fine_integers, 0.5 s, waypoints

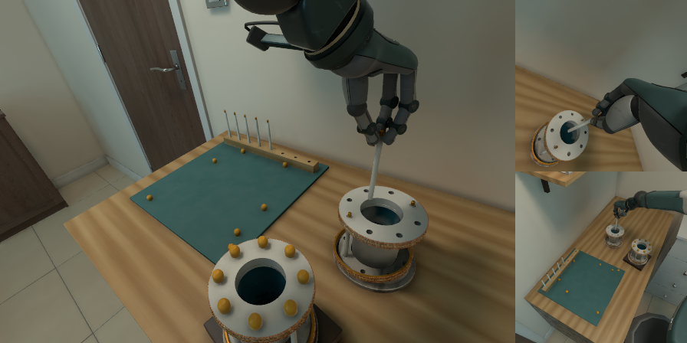R 699 -203 254, 11 -8 -99, 96 -26 13, 0, tips 15 38 124, 21 53 125, 4 52 126. Base. Camera 403 -362 425, 44 70 -57, 79 -61 -13
69917,-20256,25437,23943,18200,570,0,1544,3771,12403,2131,5345,12518,449,5153,12558,0,0,0

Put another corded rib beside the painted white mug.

73657,-17350,24054,23206,19163,241,0,1538,3836,12444,2118,5271,12490,456,5101,12535,9,0,-1
